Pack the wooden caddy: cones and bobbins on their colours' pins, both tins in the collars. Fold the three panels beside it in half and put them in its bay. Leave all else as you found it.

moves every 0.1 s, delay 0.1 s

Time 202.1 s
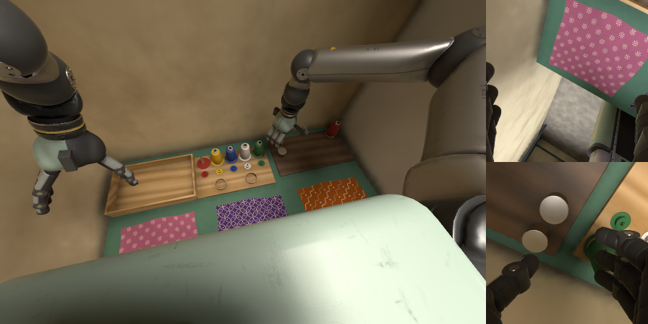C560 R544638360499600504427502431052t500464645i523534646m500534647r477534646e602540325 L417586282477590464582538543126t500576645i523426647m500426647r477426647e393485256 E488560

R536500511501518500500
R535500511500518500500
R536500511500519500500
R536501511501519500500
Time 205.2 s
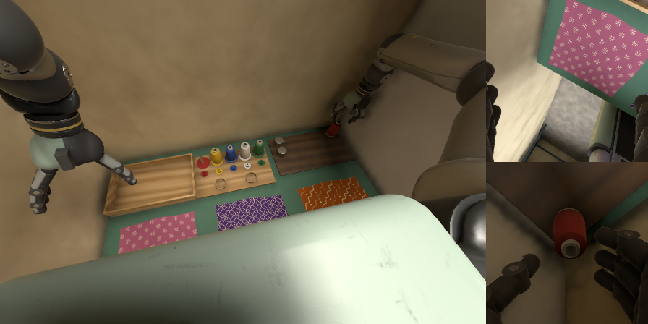C560 R620640389503600506410500544052t500464645i523534646m500534647r477534646e616545315 L417584282477590464582538543126t500576645i523426647m500426647r477426647e393484255 E488560

R500501499
R500502499
R500503500
R500505501
R500506501
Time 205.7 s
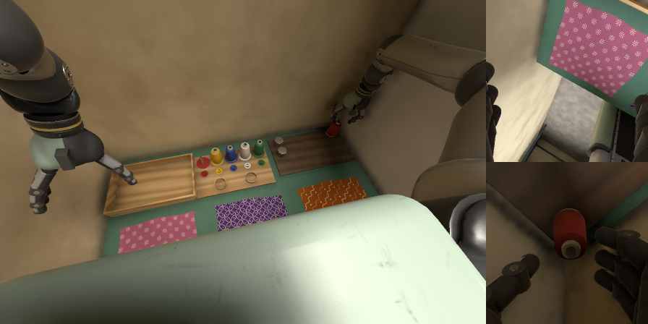C560 R620641389503600506410500544052t500464645i523534646m500534647r477534646e616546315 L417584282477590464582538543126t500576645i523426647m500426647r477426647e393484255 E488560

R500505501
R500505500
R500506500
R500506500
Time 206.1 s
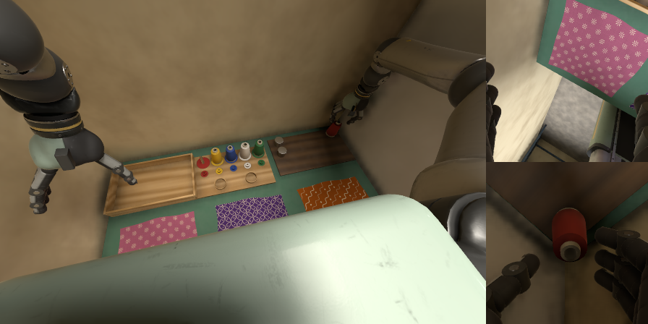C560 R620643390503600506410500544052t500464645i523534646m500534647r477534646e615547316 L417584282477590464582538543126t500576645i523426647m500426647r477426647e393484255 E488560

R500506499
R500505499
R499505499
R499506499
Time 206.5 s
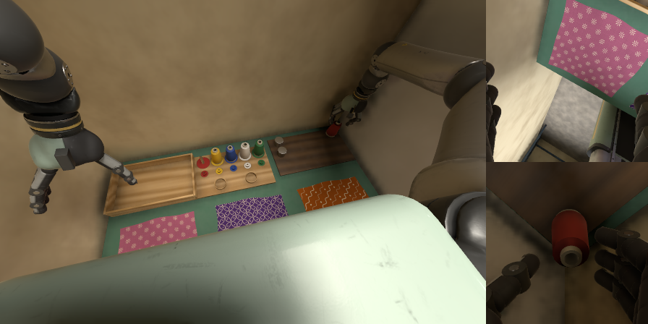C560 R620645390503600506410500544052t500464645i523534646m500534647r477534646e614548317 L417584282477590464582538543126t500576645i523426647m500426647r477426647e393484255 E488560

R499506499
R500506499
R500506499
R499505499
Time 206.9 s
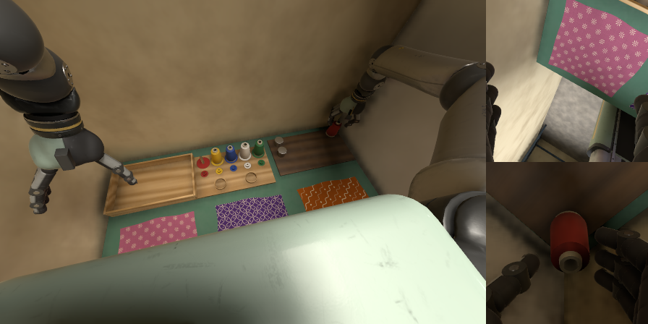C560 R620648391503600506410500544052t500464645i523534646m500534647r477534646e613550317 L417584282477590464582538543126t500576645i523426647m500426647r477426647e393484255 E488560

R499505499
R500506499
R500506499
R499506499
